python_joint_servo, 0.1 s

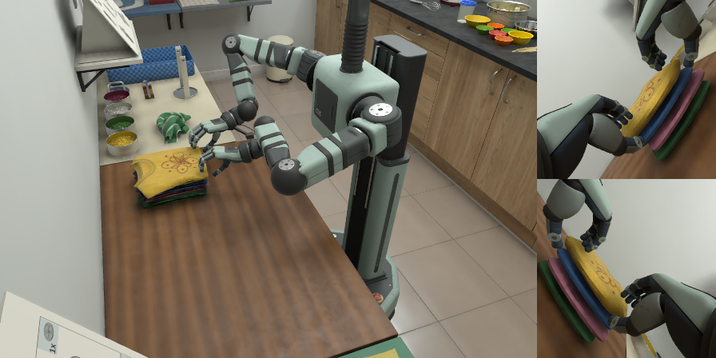R joints 107 43 24 135 -67 61 -119, 502 -149 91, 63 9 -78, 75 21 63, 34, tips 13 16 104, 18 63 105, 3 63 105, -11 64 103. L joints 78 16 93 119 85 85 -15, 502 -20 87, 61 -10 -79, -75 24 -61, 33, tips 13 -17 105, 18 -62 105, 3 -62 105, -11 -63 102. Torso joints 648. Base. Camera 686 1022 835, -27 -75 -60, -94 34 0
right.servo_j([1.870, 0.749, 0.417, 2.356, -1.163, 1.063, -2.078])
right.gripper.move(0.034)
right.move_thumb(0.013, 0.016, 0.104)
right.move_index(0.018, 0.063, 0.105)
right.move_middle(0.003, 0.063, 0.105)
right.move_ring(-0.011, 0.064, 0.103)
left.servo_j([1.365, 0.281, 1.627, 2.075, 1.485, 1.486, -0.257])
left.gripper.move(0.033)
left.move_thumb(0.013, -0.017, 0.105)
left.move_index(0.018, -0.062, 0.105)
left.move_middle(0.003, -0.062, 0.105)
left.move_ring(-0.011, -0.063, 0.102)
torso.move(0.648)
base.move(0.000, 0.000, 0.000)

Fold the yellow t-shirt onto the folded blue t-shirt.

right.servo_j([2.040, 0.753, 0.377, 2.403, -0.844, 1.101, -1.758])
right.gripper.move(0.038)
right.move_thumb(0.013, 0.013, 0.104)
right.move_index(0.018, 0.065, 0.105)
right.move_middle(0.003, 0.066, 0.105)
right.move_ring(-0.011, 0.066, 0.103)
left.servo_j([1.111, 0.286, 1.960, 2.115, 1.485, 1.520, -0.592])
left.gripper.move(0.037)
left.move_thumb(0.013, -0.013, 0.105)
left.move_index(0.018, -0.065, 0.105)
left.move_middle(0.003, -0.065, 0.105)
left.move_ring(-0.011, -0.066, 0.102)
